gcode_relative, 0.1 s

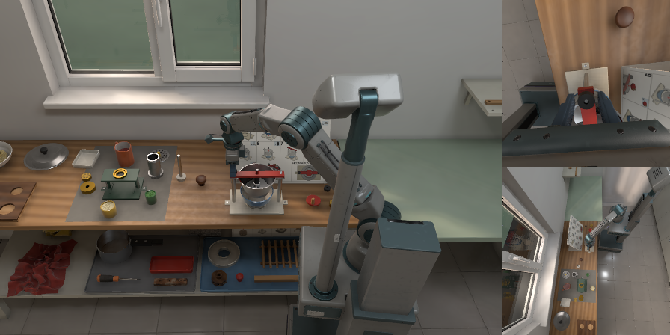R 381 488 184, 0 0 -100, 100 9 0, 38. Base. Camera -811 312 1272, 74 7 -67, 10 -99 1

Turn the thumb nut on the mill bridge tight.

G91 G1 X-1.0 Y-0.2 Z-0.1 A-0.2 B0.0 C11.9 S37.8
